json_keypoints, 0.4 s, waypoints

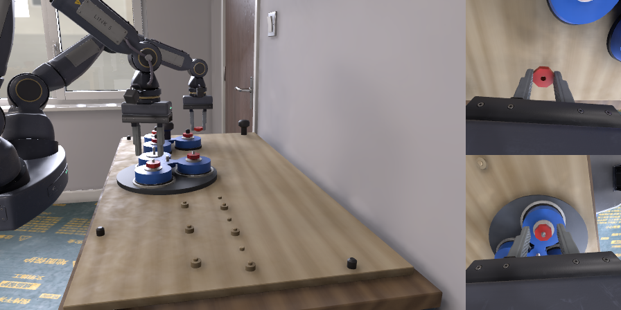R 421 -126 113, 0 0 -100, -97 26 0, 44. L 595 397 63, 0 0 -100, -100 9 0, 33. Base. Camera 449 -1061 358, 18 95 -27, 98 -19 0
{"right": {"points": [421.2, -125.6, 233.4, 451.6, -133.9, 113.4, 390.2, -117.3, 113.5]}, "left": {"points": [594.8, 397.6, 182.8, 568.5, 399.3, 62.8, 620.8, 394.8, 62.8]}, "base": [0.0, 0.0, 0.000]}

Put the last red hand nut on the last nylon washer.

{"right": {"points": [370.2, -258.9, 229.3, 397.1, -259.0, 109.2, 342.5, -259.6, 109.4]}, "left": {"points": [548.9, 284.4, 235.9, 539.7, 280.7, 115.9, 558.7, 287.0, 116.0]}}
